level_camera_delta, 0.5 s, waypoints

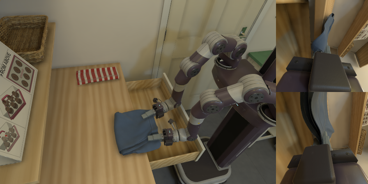R 101 900 661, -87 17 -46, -15 -99 -8, 11. L 132 903 519, -98 19 -8, -19 -98 -1, 9. Base. Camera 1755, 5 72 69, 100 -7 0

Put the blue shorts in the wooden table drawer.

R511503503501500497495 L511504502501500497496 B500500500
